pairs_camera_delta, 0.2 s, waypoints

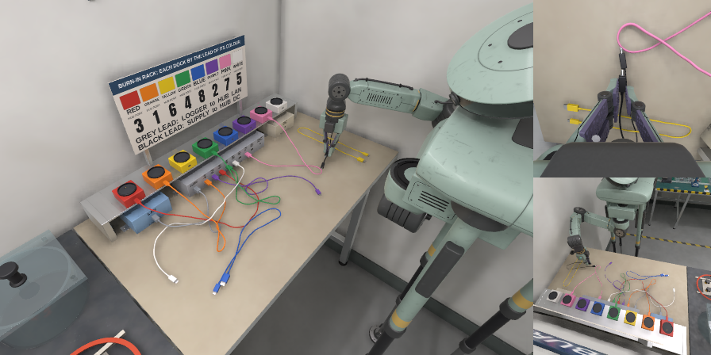R 234 -107 1123, 1 74 67, -87 -32 37, 10. Base. Camera 1582, -1 -74 -67

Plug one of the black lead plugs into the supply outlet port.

position x=-7 y=-11 z=+7 rotation rx=+0.6 ry=+7.1 rz=+6.4 grip=-10
